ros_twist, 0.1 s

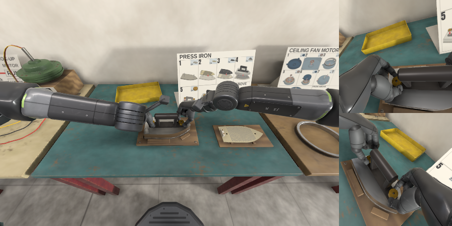R 490 -58 72, -17 23 -96, 81 58 -1, 8, tips 16 32 124, 15 66 125, 7 45 63, -10 43 56, -22 42 51. L 486 80 73, 12 -27 -96, -90 -43 1, 9, tips 15 -31 123, 15 -65 125, 6 -45 63, -10 -43 56, -22 -42 51. Base. Head 0 37. Camera 166 0 479, 68 0 -73, 0 -100 0

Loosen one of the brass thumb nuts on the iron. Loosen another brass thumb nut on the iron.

right_twist: {linear: {x: 0.000, y: 0.000, z: 0.000}, angular: {x: 0.02, y: 0.00, z: 0.63}}
right_gripper: {position: 0.000}
right_thumb: {thumb_x: 0.005, thumb_y: -0.047, thumb_z: 0.014}
right_index: {index_x: -0.005, index_y: 0.058, index_z: 0.016}
right_middle: {middle_x: 0.000, middle_y: 0.000, middle_z: 0.000}
right_ring: {ring_x: 0.000, ring_y: 0.000, ring_z: 0.000}
right_little: {little_x: 0.000, little_y: 0.000, little_z: 0.000}
left_twist: {linear: {x: -0.004, y: -0.004, z: 0.000}, angular: {x: 0.02, y: -0.02, z: 1.07}}
left_gripper: {position: 0.000}
left_thumb: {thumb_x: -0.005, thumb_y: 0.040, thumb_z: 0.018}
left_index: {index_x: -0.004, index_y: -0.056, index_z: 0.019}
left_middle: {middle_x: 0.000, middle_y: 0.000, middle_z: 0.000}
left_ring: {ring_x: 0.000, ring_y: 0.000, ring_z: 0.000}
left_little: {little_x: 0.000, little_y: 0.000, little_z: 0.000}
cmd_vel: {linear: {x: 0.000, y: 0.000}, angular: {z: 0.00}}
head: {pan: 0.00, tilt: 0.00}
